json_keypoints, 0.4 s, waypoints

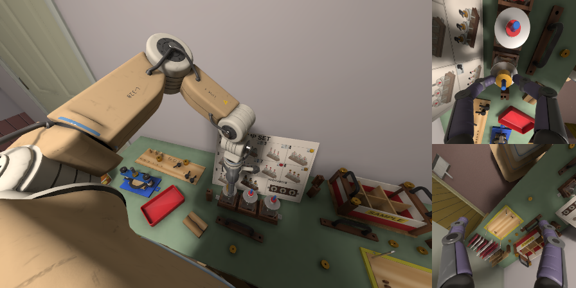R 282 -316 356, 0 0 -100, 50 87 0, 126, tips 0 -74 146, 0 74 147. L 367 193 117, 0 1 -100, -85 -52 -1, 30, tips 0 23 145, 0 -23 146. Base. Head 38 42. Camera 90 50 622, 59 45 -67, 61 -79 0
{"right": {"points": [282.4, -315.3, 475.5, 245.9, -378.9, 355.7, 318.9, -252.4, 355.4], "thumb": [0.0, -74.4, 146.1], "index": [0.0, 73.7, 146.7]}, "left": {"points": [366.0, 192.4, 237.2, 345.4, 180.2, 117.0, 387.7, 206.1, 117.4], "thumb": [0.0, 23.2, 145.1], "index": [0.0, -22.9, 145.9]}, "base": [0.0, 0.0, 0.000], "head": [0.656, 0.734]}

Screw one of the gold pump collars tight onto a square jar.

{"right": {"points": [282.4, -315.2, 475.5, 245.8, -378.9, 355.8, 318.9, -252.4, 355.3], "index": [0.0, 73.6, 146.8]}, "left": {"points": [365.6, 192.7, 237.1, 354.4, 170.3, 117.0, 377.9, 216.2, 117.3], "thumb": [0.0, 24.3, 145.1], "index": [0.0, -23.9, 146.0]}}
